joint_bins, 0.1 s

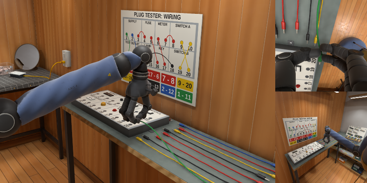R joints 18 3 -6 93 17 -115 152, 762 -230 92, -6 4 -100, -96 -29 5, 0, tips 0 -12 158, 15 6 160, -15 12 160. Torso joints 929. Base. Camera 244 -1148 546, 47 83 -30, 87 -49 1

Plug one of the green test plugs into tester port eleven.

132 132 112 128 121 131 128 1 128 128 128 128 128 128 128 128 128 129 128 128 128
